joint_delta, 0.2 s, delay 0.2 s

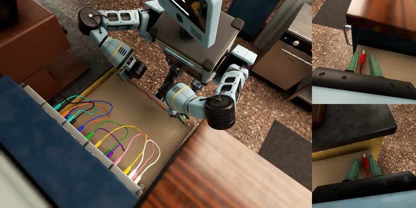R joints 139 31 -127 136 -88 104 11, 327 -283 40, -1 -70 -71, -100 1 1, 28. L joints 141 11 -125 127 -76 97 15, 332 200 40, 1 72 -69, 100 -2 -1, 28. Torso joints 372. Base. Camera 734 234 899, -39 -23 -89, -61 79 7

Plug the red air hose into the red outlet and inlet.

R494497499496498498503500 L495498498497495498502500
